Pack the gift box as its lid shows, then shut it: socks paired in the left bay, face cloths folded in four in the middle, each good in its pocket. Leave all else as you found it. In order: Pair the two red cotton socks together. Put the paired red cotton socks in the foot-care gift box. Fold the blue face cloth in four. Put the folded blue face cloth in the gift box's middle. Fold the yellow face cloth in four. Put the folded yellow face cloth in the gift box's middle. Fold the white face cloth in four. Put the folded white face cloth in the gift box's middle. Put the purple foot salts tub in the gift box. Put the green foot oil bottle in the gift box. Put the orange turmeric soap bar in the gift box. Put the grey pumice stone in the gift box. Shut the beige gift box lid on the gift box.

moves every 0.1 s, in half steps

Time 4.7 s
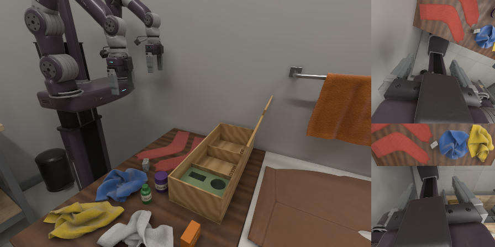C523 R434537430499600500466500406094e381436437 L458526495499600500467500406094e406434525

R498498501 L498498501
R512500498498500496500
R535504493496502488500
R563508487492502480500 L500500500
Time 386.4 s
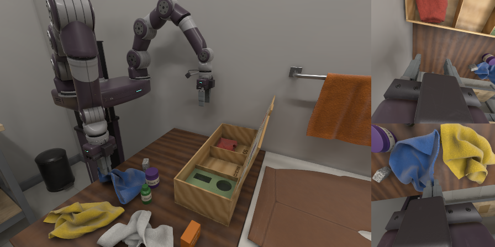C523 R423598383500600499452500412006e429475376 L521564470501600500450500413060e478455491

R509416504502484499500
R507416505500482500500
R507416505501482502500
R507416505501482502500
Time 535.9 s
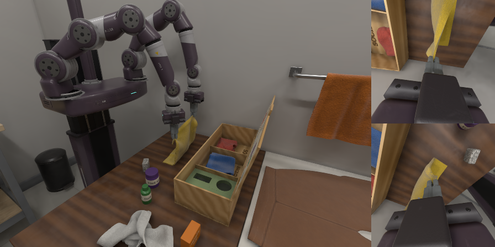C523 R484593432499600501404499473004e451474427 L508583475500600500413499549003e484460482

R525528483 L525526483
R527528483 L526526482
R527526483 L526528484
R526526482 L526528484
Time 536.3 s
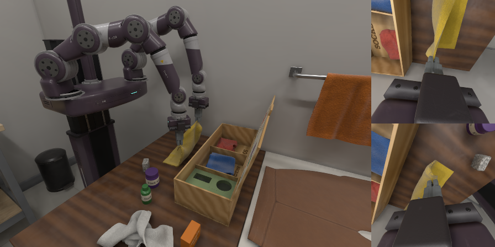C523 R490599429499600501404499473004e455482425 L514589471500600500413499549003e489467479

R525526483 L525526483
R522524486 L523522483
R513514491 L513514491
L503504496
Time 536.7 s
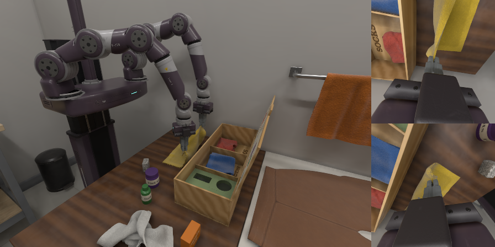C523 R495604426499600501404500473004e458488423 L519594468500600500413500549003e493472477

R497498499
hold
L497496499500502500500
hold
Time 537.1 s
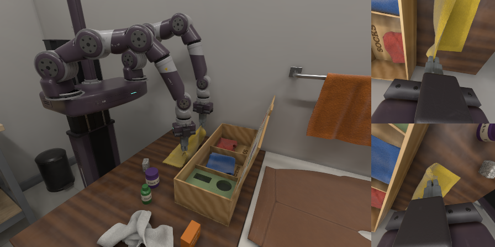C523 R495604426500600500404500473004e458488423 L519594468500600500413500550003e493472477

R496498500 L495498503
R490500503499502498500 L484500508
R487502505 L477502512
R483502507 L474504511
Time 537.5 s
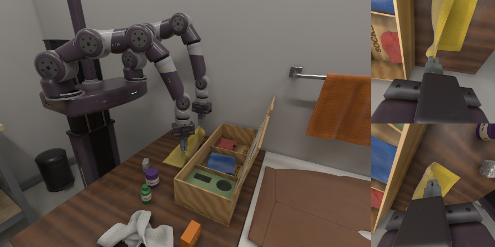C523 R494605427500600500403500474004e457488424 L517595470500600500413500550003e492472478

R482504505 L471506513
R480508506 L472508515
R478510509 L468512517
R474512511500498500500 L465518519
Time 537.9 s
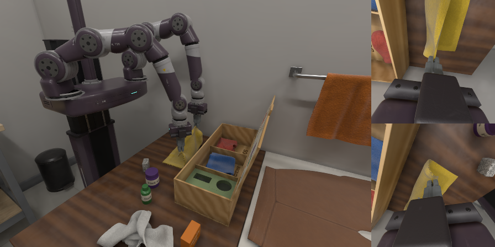C523 R490606428500600500403500474004e457488425 L512597473500600500413500550003e492472479

R473514512500496500500 L463522520
R471518513500496500500 L462528518
R473522512500496500500 L464532517
R476522510500494500500 L467534515
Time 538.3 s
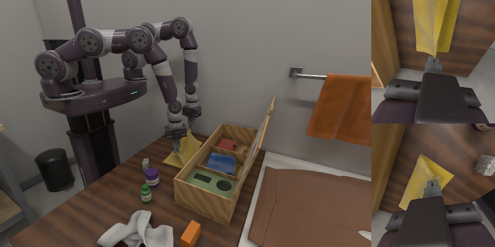C523 R485610431500600500404500471004e457489427 L504603477500600500413500550003e493476479

R478522509500494500500 L469536514
R480522506500496500500e498510505 L473536512e520536499
R484520504500496500500e503518505 L476538510
R487520505e504518503 L480540508
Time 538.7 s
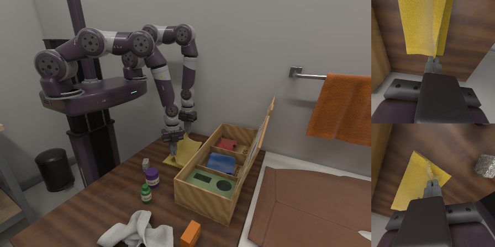C523 R481615433500600500405500468004e457493429 L499611479500600500413500550003e497484479

R487522505500498500500e505518504 L483540507
R490520503502498499500 L485536506
R494514501 L488526504
R496506500 L492514502
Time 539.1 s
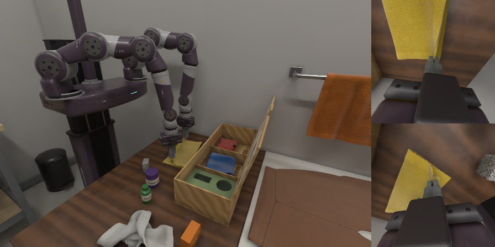C523 R480619433500600500406500467004e458496429 L496619481500600500413500550003e498492480

hold
hold
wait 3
L499496498
hold
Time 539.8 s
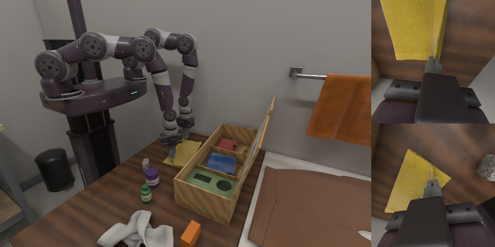C523 R479620433500600500406500467004e458496429 L496620481500600500413500550003e499492479

hold
hold
R494498497500498500510 L492502502500500500510
R489498497500498500519 L487504505500500500520
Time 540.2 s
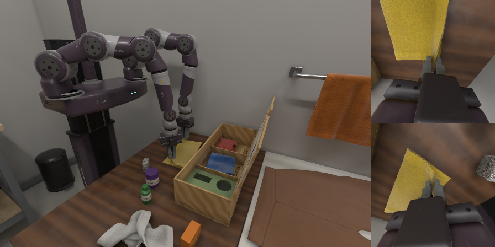C523 R479620433500600500406500466022e458496429 L495620481500600500413500550022e499492479

R486500496 L486504507
R486500496499500498509 L486502507500500500509
R486498496 L488502507
R486498496 L488500504
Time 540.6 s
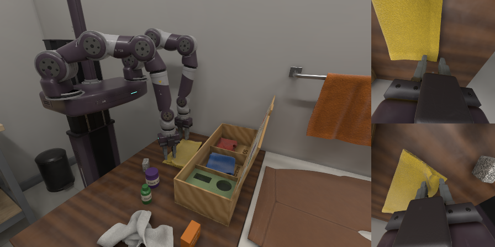C523 R477620432501600500406501466032e458496429 L493621483500600500413500550032e499493480

L492498502
hold
hold
R497484499 L497484499500498500503
